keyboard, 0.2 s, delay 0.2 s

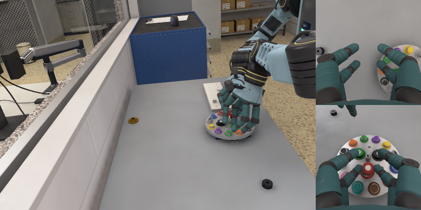R 212 461 797, -37 58 -73, -89 0 45, 32, tips 19 -24 131, 19 24 131, -19 18 134, -19 -19 134. L 185 428 648, -40 91 -14, -32 0 95, 32, tips 18 24 131, 19 -25 131, -19 -24 131, -19 25 131. Base. Camera 531, -5 46 89, 99 11 0

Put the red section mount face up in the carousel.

R> f1 w1 L> x1
